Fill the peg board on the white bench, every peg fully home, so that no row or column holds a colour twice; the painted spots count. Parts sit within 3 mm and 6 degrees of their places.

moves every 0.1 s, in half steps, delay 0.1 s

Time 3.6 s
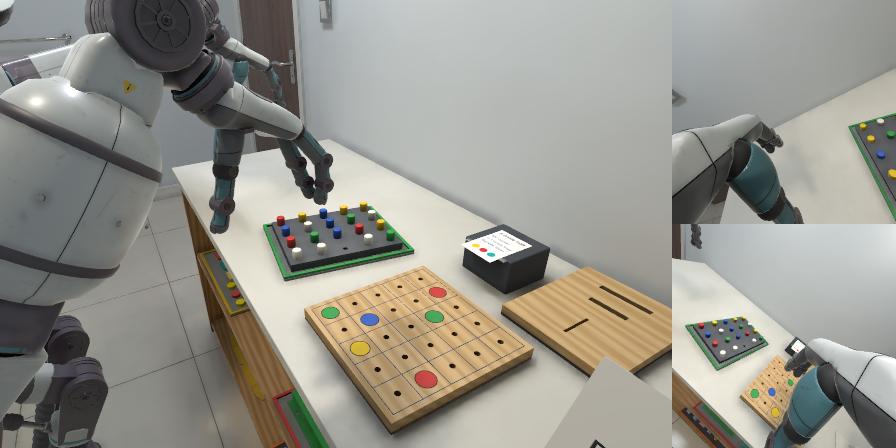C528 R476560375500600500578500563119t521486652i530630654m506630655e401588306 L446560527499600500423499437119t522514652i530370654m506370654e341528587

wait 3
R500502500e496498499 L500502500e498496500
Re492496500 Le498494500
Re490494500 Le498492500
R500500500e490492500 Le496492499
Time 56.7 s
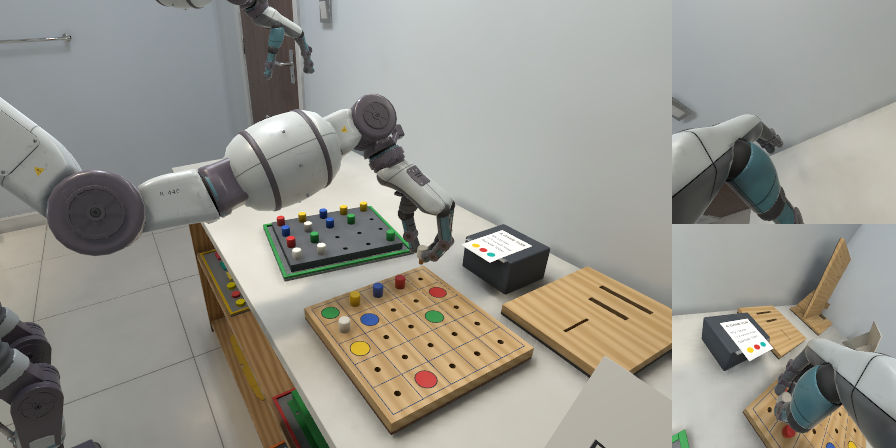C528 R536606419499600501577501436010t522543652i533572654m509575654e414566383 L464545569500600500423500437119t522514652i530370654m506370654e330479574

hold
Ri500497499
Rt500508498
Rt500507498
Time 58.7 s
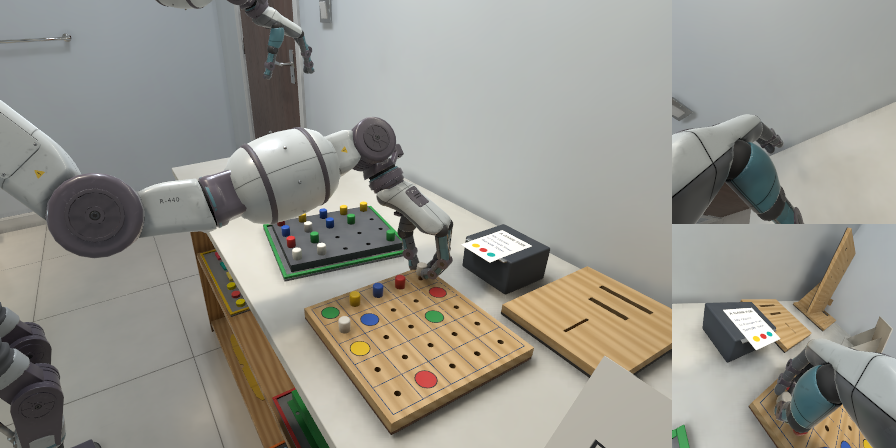C528 R537616420500600500577500436009t522544652i534572654m509575654e412567385 L464545569500600500423500437119t522514652i530370654m506370654e330479574

hold
R500510500t500509498
R500518500
R498518500
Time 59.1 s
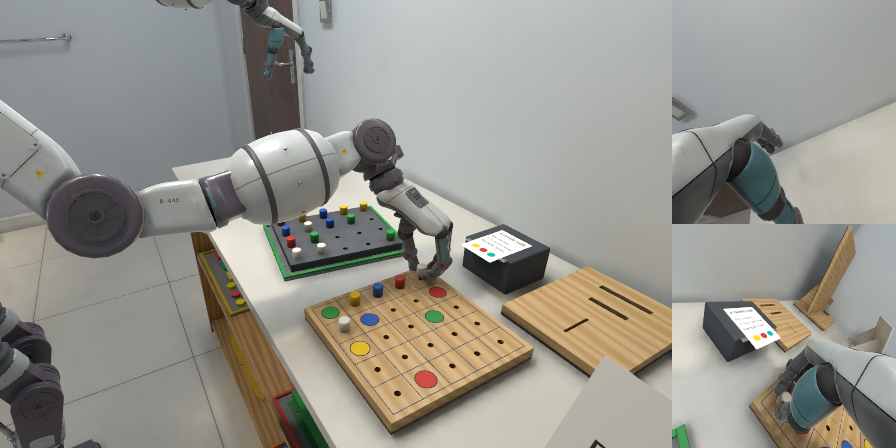C528 R537617419500600500577501436010t521543653i534572654m509575654e412567385 L464545569500600500423500437119t522514652i530370654m506370654e330479574

R500506500
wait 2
Rt499506498i500498499m500496498
Rt500502500i500499500m500499500
Rt500499500i500501500m500501500
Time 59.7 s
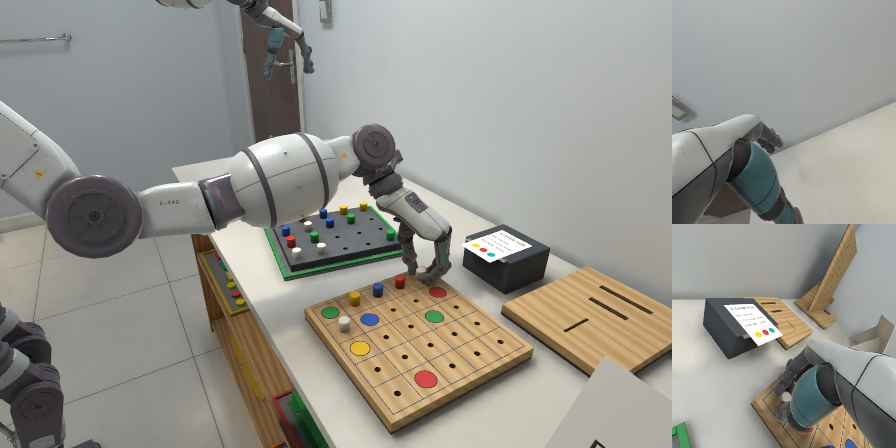C528 R536618420500600500577500436011t521542653i534572654m509575654e412567385 L464545569500600500423500437119t522514652i530370654m506370654e330479574

hold
Rt500499500i500501500m500501500
Rt500499500i500501500m500501500
Rt500497500i500503500m500503500
Rt500495500i500505500m500504500
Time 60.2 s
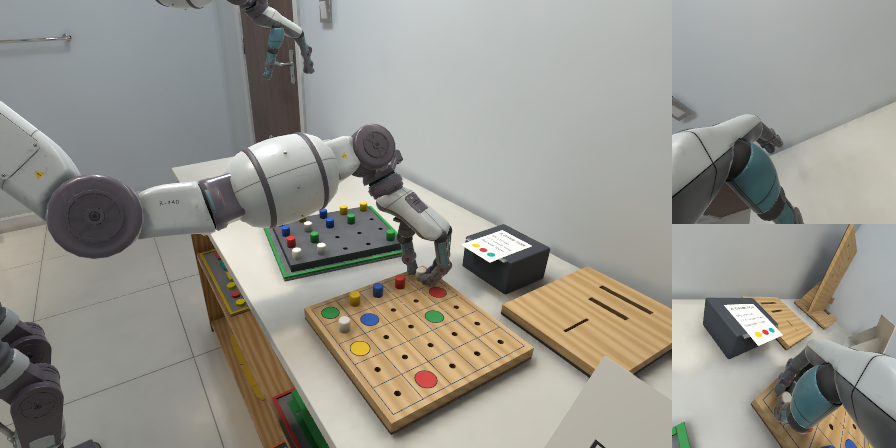C528 R536618420500600500577500436013t521542653i534573654m509577654e412567385 L464545569500600500423500437119t522514652i530370654m506370654e330479574

Rt500495500m500504500
Rt500496500i500504500
R500500500t500497500
R500488500
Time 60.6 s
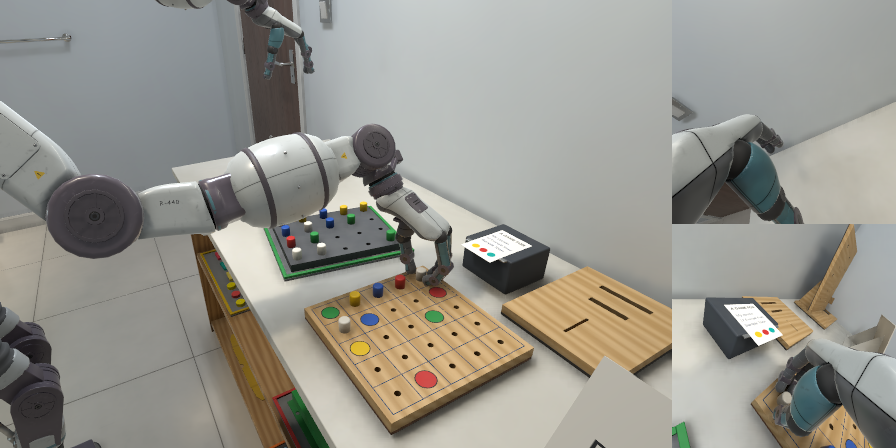C528 R536618420500600500577500436022t521537653i534578654m509581654e412567385 L464545569500600500423500437119t522514652i530370654m506370654e330479574

R500472500i500502500
R501452504t500502500i500501500m500499500
R498442511t501507499i499498500m500497499
R492438530500498500500t500499500i500501500m501500500
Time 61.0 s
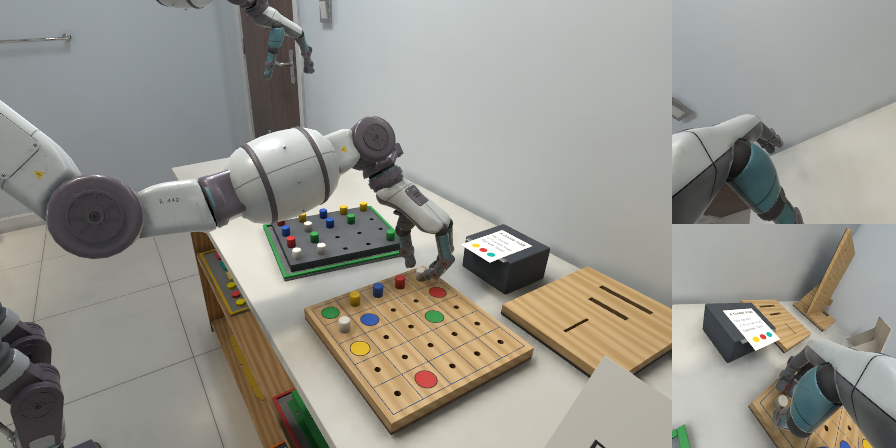C528 R536612420500600500577500436023t521537653i534580654m509581654e413567385 L464545569500600500423500437119t522514652i530370654m506370654e330479574

R484440552500494500500t500504500i500498500m500498500e509492512
R479456578500488500500t500497501i500500501m500500501e507496525
R476474593500486500500t500501500i500499500m500499500e503500536
R472492604500484502500t500497500e499504545
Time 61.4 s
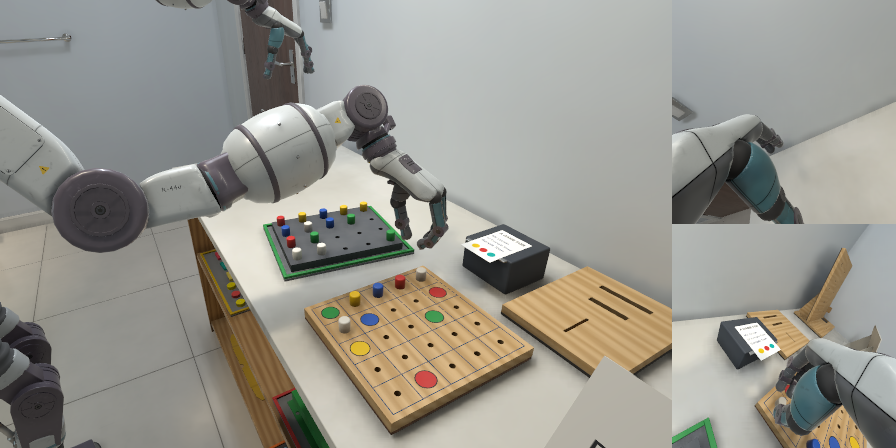C528 R533601432501600501580500441020t522539653i534579655m509579654e414566389 L464545568500600500423500437119t522514652i530370654m506370654e330479574

R474500603500484500500t500498500
R477508597500484500500i500501500
R479520584500484500500
R482530563500486500500
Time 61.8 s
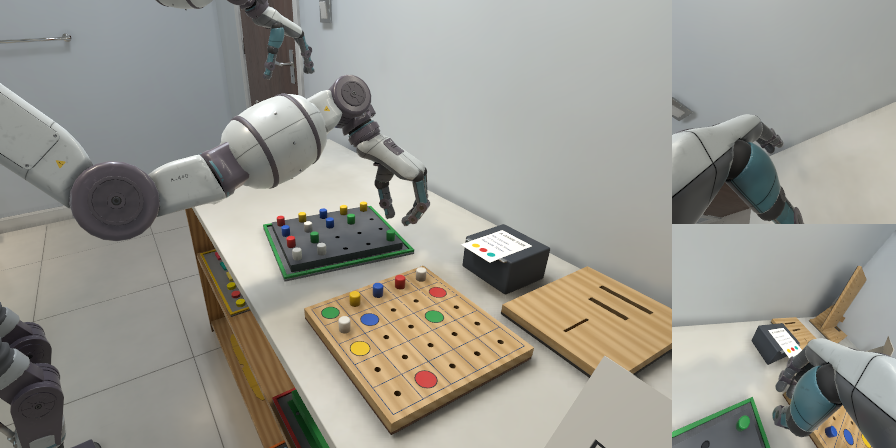C528 R528602452500600500586500450022t521537653i534579654m509579654e413567398 L464545569500600500423500437119t522514652i530370654m506370654e330479574

R488536541500490500500
R494536522
R498530509
R500520502
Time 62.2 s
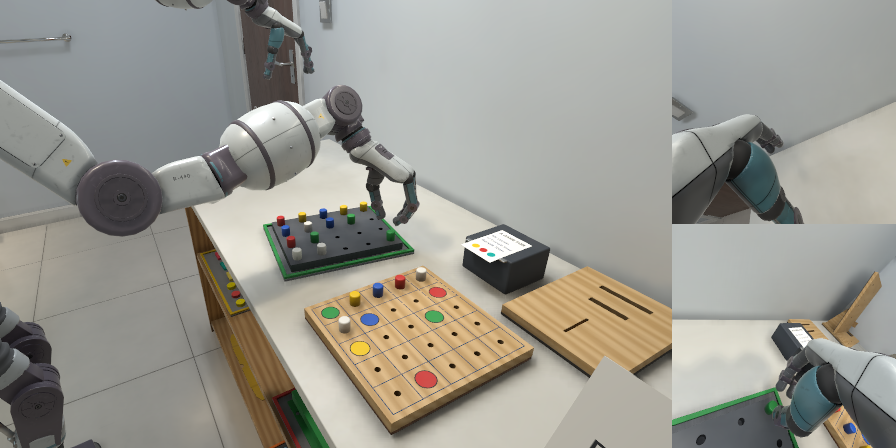C528 R526609459500600500589500455022t521537653i534579654m509579654e411568401 L464545569500600500423500437119t522514652i530370654m506370654e330479574

R500512500
hold
hold
hold
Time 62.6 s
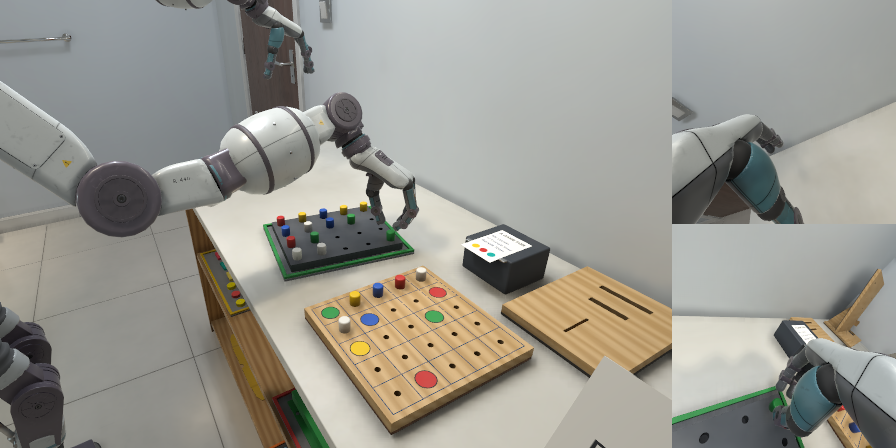C528 R526611460500600500589500455022t521537653i534579654m509579654e411568401 L464545569500600500423500437119t522514652i530370654m506370654e330479574

R500518500
R500536500
R498540500
R500530500
R500516500
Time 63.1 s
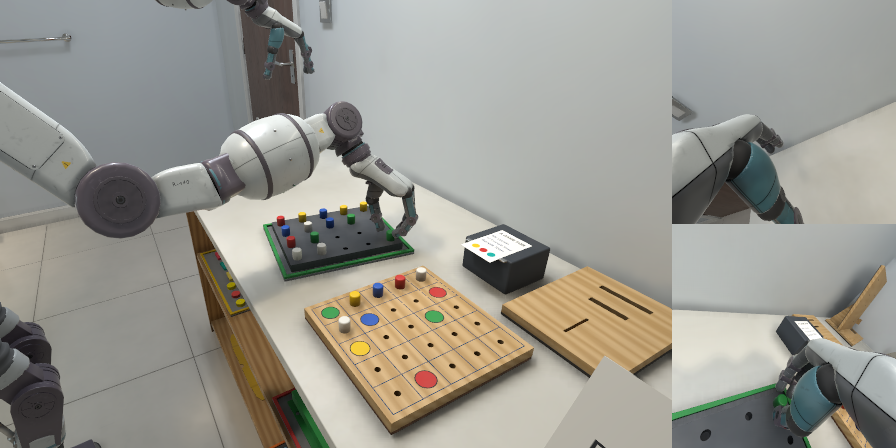C528 R526617460500600500589500455022t521537653i534579654m509579654e410569402 L464545569499600500423500437119t522514652i530370654m506370654e330479574

R500510498
R500504498
hold
hold
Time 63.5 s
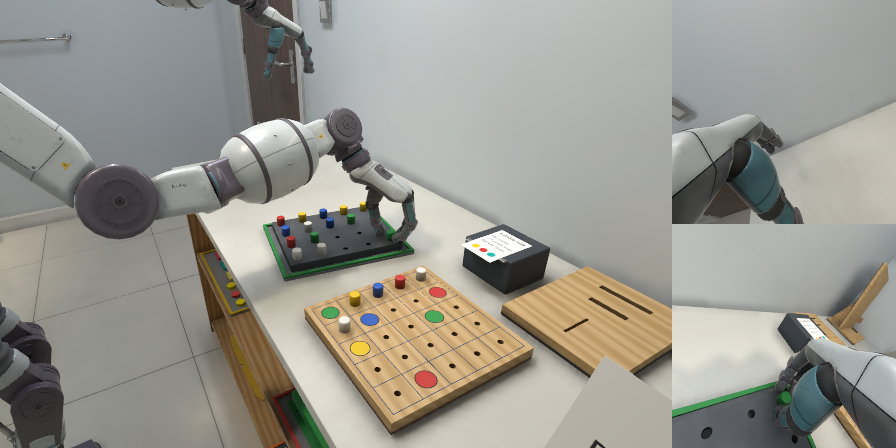C528 R526618459500600500589500455022t521537653i534579654m509579654e409570402 L464545569500600500423500437119t522514652i530370654m506370654e330479574

Rt500501500i500499500m500499500
Rt500504500i500496500m500496500
hold
Rt500504500i500496500m500496500
Rt500503500i500496500m500497500
Rt500499500i500501500m499500500
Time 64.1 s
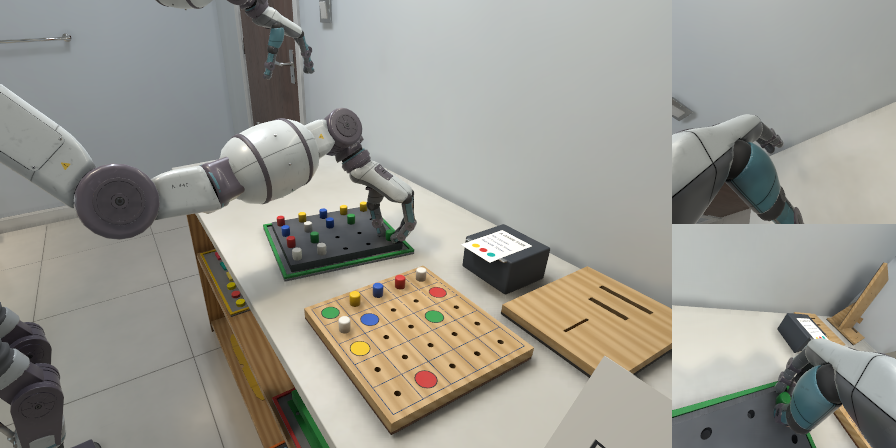C528 R526618459500600500589500455014t522541653i534575654m509575654e409570402 L464545569500600500423500437119t522514652i530370654m506370654e330479574

Rt501508498i499497499m500496498
Rt502518494i499493497m499492496
R500498500t502522492i498490496m500490495
R500490500t501517494i499492497m499491496
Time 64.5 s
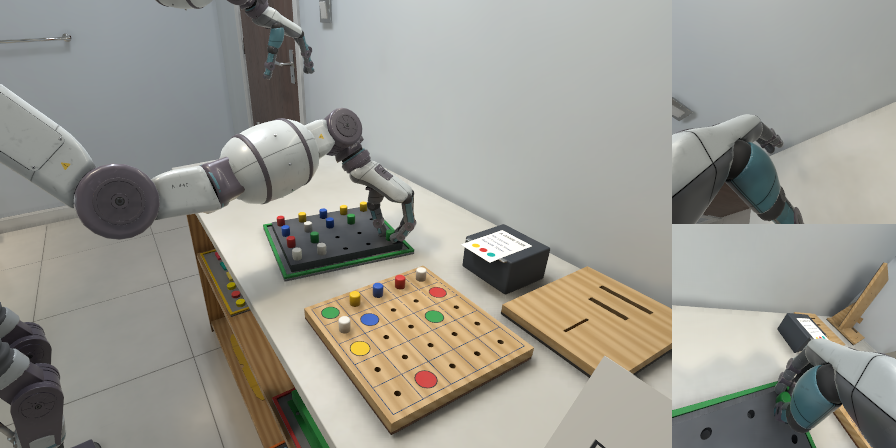C528 R526618459500600500589500455009t522544652i534573654m509574654e409570402 L464545569500600500423500437119t522514652i530370654m506370654e330479574

R500478500t500514496i499493498m500492497
R500462500i499492498m500491497
R500450498e510490490
R499440486
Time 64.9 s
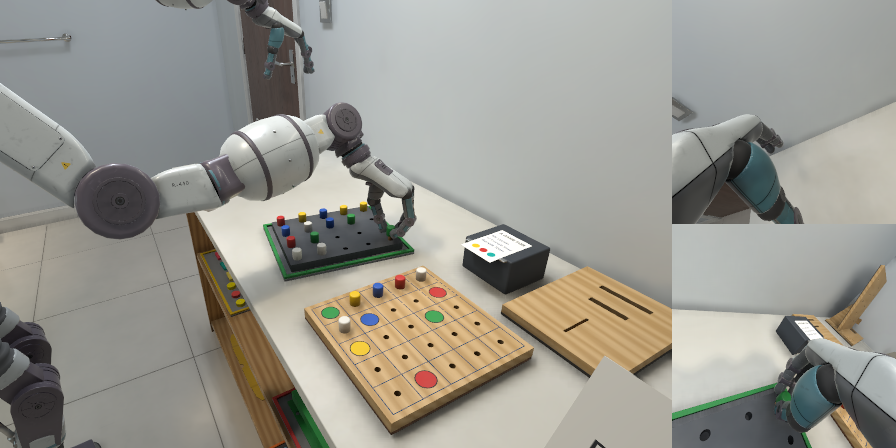C528 R526613459500600500589500455009t522544652i534573654m509574654e410569401 L464545569500600500423500437119t522514652i530370654m506370654e330479574

R497438468500504502500t500512496i499495498m499493497
R493450436500508502500t500513496
R492466410500510502500t501514495i498494498
R490484394500510500500t501516495i498492498m500491496
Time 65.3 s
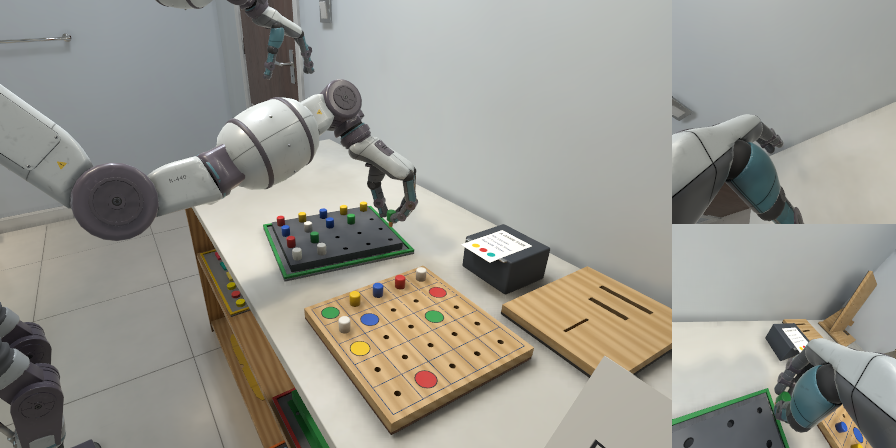C528 R525602451500600500588500452009t522544652i534573654m509574654e410569393 L464545569500600500423500437119t522514652i530370654m506370654e330479574

R491494389500510500500
R489500390498512502500
R492500391498512502500t500514496i499493498e483506428
R490500392500510500500t500511496i499495498m499493497e483504426
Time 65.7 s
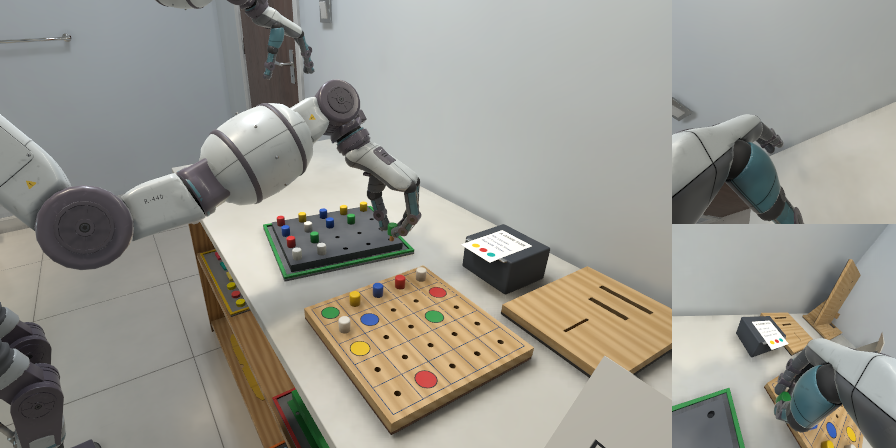C528 R523600429500600501584500445009t522544653i533572654m509574654e406571378 L464545568500600500423500437119t522514652i530370654m506370654e330479574

R490502392500510500500t500509497i499496498
R491504398500512500500t500507498i499497499m500495498
R491506408498512502500t500508498i499496499
R492514424498510502500t500509498m500494498
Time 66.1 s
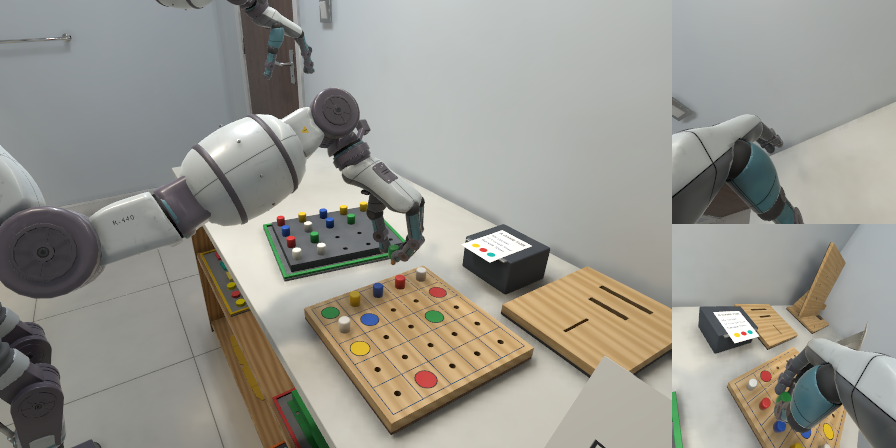C528 R521601408501600501579500439010t522543653i533573654m509573654e402572366 L464545568500600500423500437119t522514652i530370654m506370654e330479574

R494518442t500510497
R497524466
R498522482498502500500t500508498m500495498
R501518494i499497499
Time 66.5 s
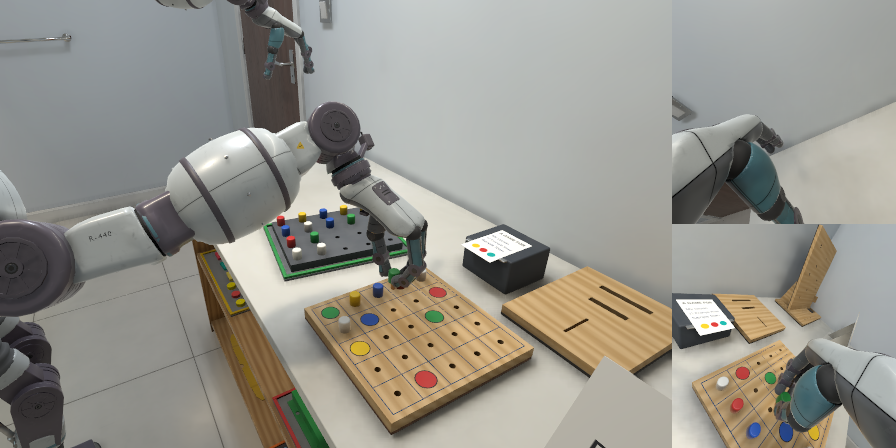C528 R520605397500600501577501437010t522543653i533573654m509574654e399573361 L464545569500600500423500437119t522514652i530370654m506370654e330479574

R500512498
R500506500t500507498
Ri500497499
Rm500496498
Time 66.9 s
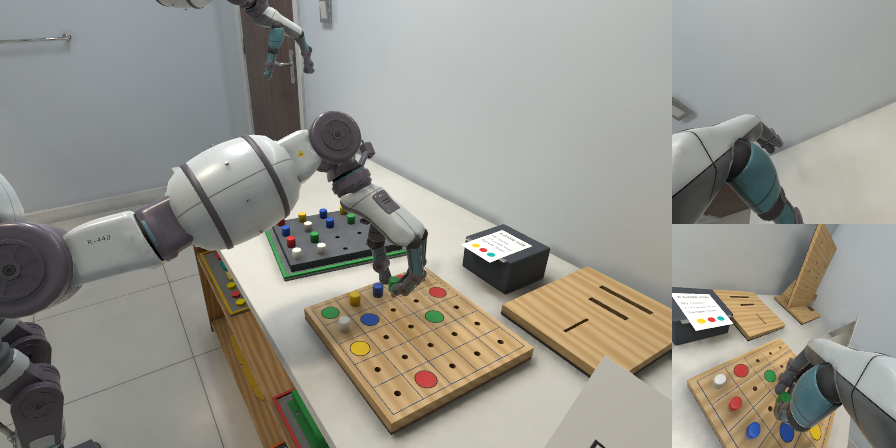C528 R520607396499600500577500436010t522543653i533573654m509574654e399573361 L464545569500600500423500437119t522514652i530370654m506370654e330479574

hold
Rt499506498i499498499
R500510502
R502526502
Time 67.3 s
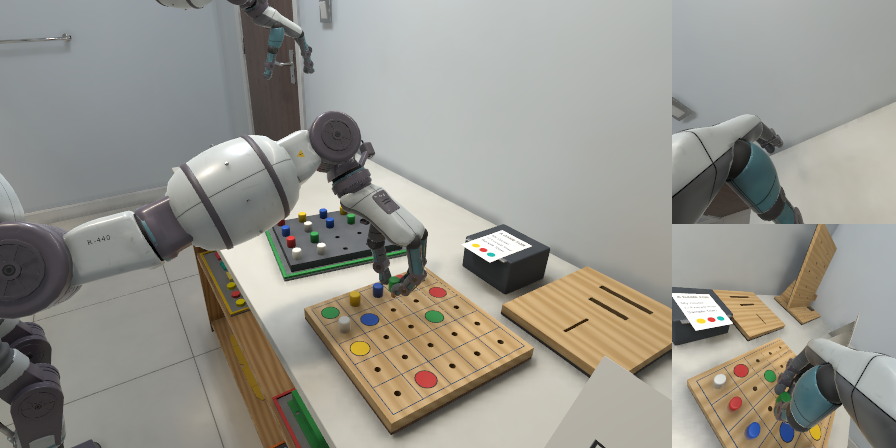C528 R520607396500600500577500436010t522543653i534573654m509574654e399574361 L464545569500600500423500437119t522514652i530370654m506370654e330479574

R502536500t500508498i499497499m500495498
R502532500t500509497i499496499m500494498
R500524500t500510497e495502495
R500516500502500498500
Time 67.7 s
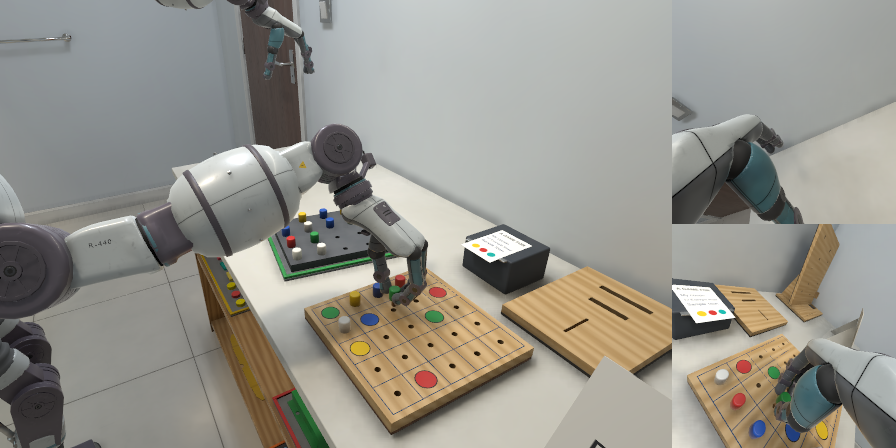C528 R521613397499600500577501436010t522543653i533573654m509574654e398574362 L464545569500600500423500437119t522514652i530370654m506370654e330479574

R500510498
hold
R500504502t500510497
Rt500511497i499495498m499493497
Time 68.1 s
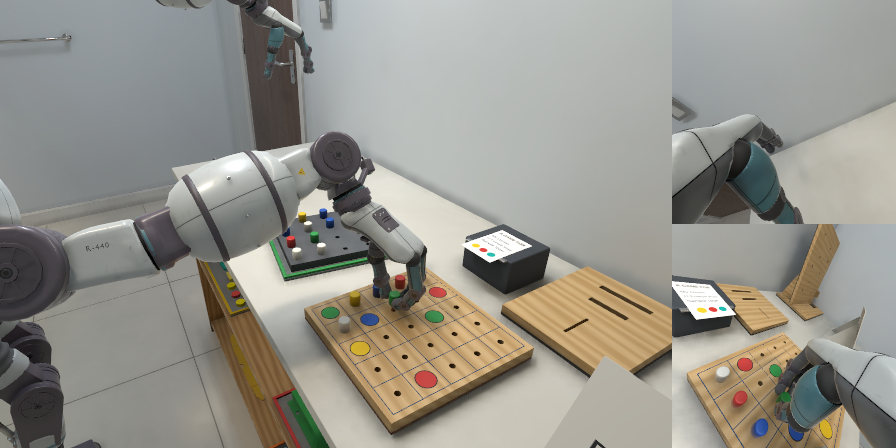C528 R520615396500600501577500436010t522543653i533573654m509574654e397575361 L464545568500600500423500437119t522514652i530370654m506370654e330479574

hold
R500502500
R500514500
R500524500
